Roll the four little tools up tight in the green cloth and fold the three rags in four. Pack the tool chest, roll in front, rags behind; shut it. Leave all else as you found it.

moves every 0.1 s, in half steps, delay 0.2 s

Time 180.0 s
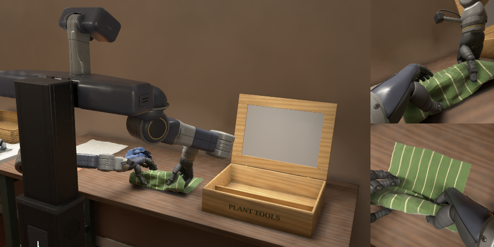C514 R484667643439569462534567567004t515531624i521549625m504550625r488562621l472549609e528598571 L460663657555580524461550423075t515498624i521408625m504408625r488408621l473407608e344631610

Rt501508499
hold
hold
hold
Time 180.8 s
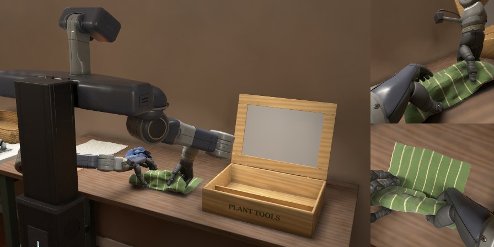C514 R484667644439569462534567567002t515533624i522549625m504550625r488562621l472549609e528598571 L460663657555580525461551423075t515499624i521408625m504408625r488408621l473407608e343631610

L494502492512500493500
L497502489515500492500
L498502490514500494500
L497502492511500494500
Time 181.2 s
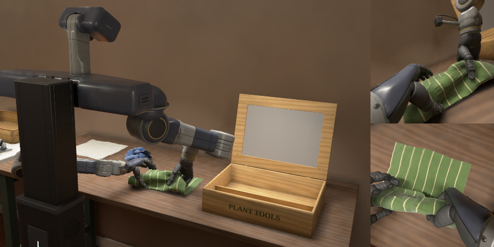C514 R484667643439569462534567567000t515534624i522549625m504550625r488562621l472549609e528598571 L459664656558576530463557427083t515502624i521404625m504404625r487404622l473406607e343634602

L497502494507500496500
L497502494506500497500
L498500496
hold
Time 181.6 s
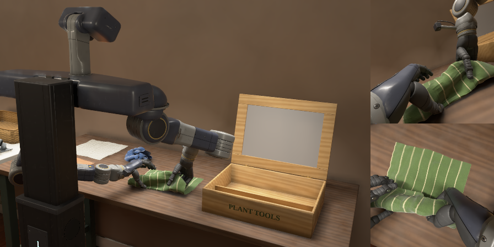C514 R484667643439569462533567567000t515534624i522548625m504550625r488562621l472549609e528598571 L459664655561570537466566433083t515503624i521404625m504404625r487404621l473406607e344637595

hold
Rt500505499
Lt500493500i500506500m500506500r500506500l499507502
Lt500487500i500512500m500512500r500512500l499513502
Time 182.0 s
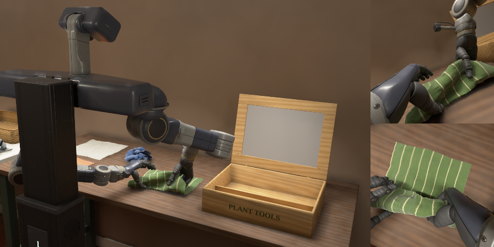C514 R484667643438569462533567567000t515534624i521548625m504550625r488562621l472549609e528598571 L459664654562569538467567434083t515503624i521404625m504404625r487404621l473406607e344637594

L499500499t500487500i500512500m500512500r500512500l499513501
Lt500488500i500512500m500512500r500512500
Lt500489500i500512500m500512500r500512500l500508499
Lt500489500i500512500m500512500r500512500l500504500
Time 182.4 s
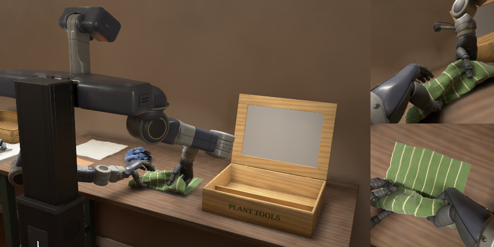C514 R484667643438569462533567567000t515535624i521548625m504550625r488562621l472549609e528598571 L459664654562569538467567434066t515494624i521413625m504413625r488412622l473417610e344637594

Lt500490500i500505500m500505500r500505500l500505500
Lt500496500i500505500m500505500r500505500l500503500
Lt500497500
Lt500500499i500501500m500501500r500505500l500504500
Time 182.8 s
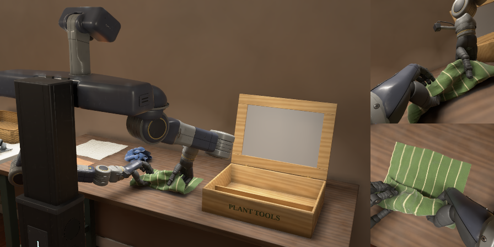C514 R484667643438569462533567567000t515535624i521548625m504550625r488562621l472549609e528598571 L458664654562569538466567434037t515480624i521428625m504428625r488428622l473426609e344637594

Lt500494499i500503499m500501499r500506500l500505500
Lt499500500i500501500m500501500r500501500l500501500
Lt500497500i500503500m500502500r500503500l500503500
Lt501494499i500504500m500502500r500502500
